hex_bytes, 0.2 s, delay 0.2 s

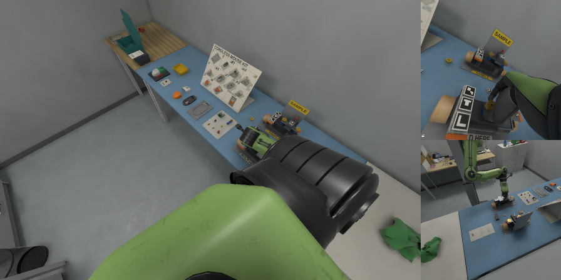R 251 678 338, 2 100 1, 90 -3 43, 12, tips 15 28 124, 17 65 125, 7 44 70, -10 41 62. Base. Camera 809, 0 88 48, 100 0 0

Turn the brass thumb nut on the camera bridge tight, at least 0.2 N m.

800800800800800800ECC79784280186A7BC801800800800800800800800800800
